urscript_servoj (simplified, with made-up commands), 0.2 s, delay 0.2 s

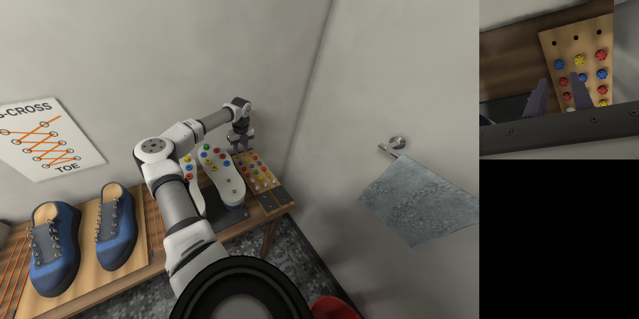R joints -40 93 95 79 86 85 115, 840 10 86, 0 0 -100, 44 -90 0, 33. Torso joints 655. Base. Camera 251 2 636, 70 1 -72, 2 -100 0
servoj([-0.7027, 1.6173, 1.6649, 1.3792, 1.5072, 1.4893, 2.0103])
rq_move(178)
set_torso([0.655])
set_base([0.000, 0.000, 0.0000])

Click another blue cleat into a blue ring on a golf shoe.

servoj([-0.6951, 1.5522, 1.7188, 1.3666, 1.5605, 1.4208, 2.0103])
